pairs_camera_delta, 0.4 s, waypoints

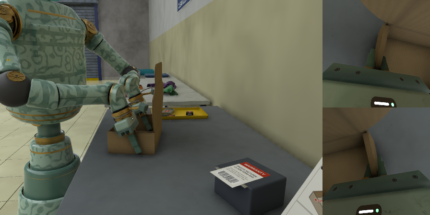R -79 144 843, 39 91 16, -10 22 -97, 9. L -55 86 1085, 40 90 17, -10 23 -97, 10. Base. Camera 353, 0 -97 -23

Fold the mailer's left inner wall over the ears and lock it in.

R: position x=-8 y=-38 z=-9 rotation rx=-0.1 ry=-0.5 rz=+2.4 grip=+23 | L: position x=-8 y=-36 z=-6 rotation rx=+0.4 ry=-0.8 rz=+3.2 grip=+22 | base forward=+0 left=+0 turn_left=+0.0
